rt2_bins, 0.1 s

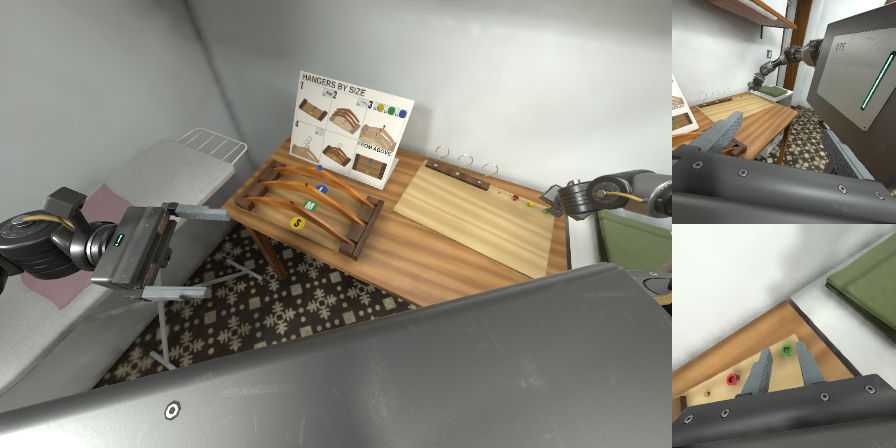R 389 -812 65, 32 -63 -71, -89 -45 0, 34. L 299 130 347, -20 -97 -12, -98 21 -6, 110. Base. Camera 118 -16 645, 52 -12 -84, -22 -97 0

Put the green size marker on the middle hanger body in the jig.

0 128 128 128 128 128 128 177 128 128 128 128 128 128 0 128 128 128
